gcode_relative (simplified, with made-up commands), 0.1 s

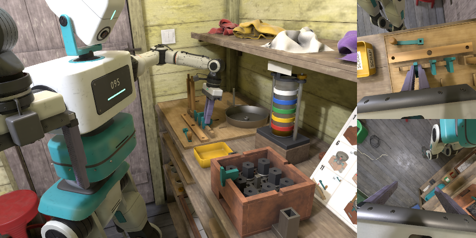R 240 -399 1137, 0 0 -100, 34 94 0, 128. L 312 463 904, -18 -11 -98, -54 84 0, 11. Base. Camera 557 -632 1403, -30 87 -40, 95 30 -7

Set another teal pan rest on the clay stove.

T2 G91 G1 X-0.1 Y-1.4 Z8.7 A0.0 B-0.1 C0.2 S0.5
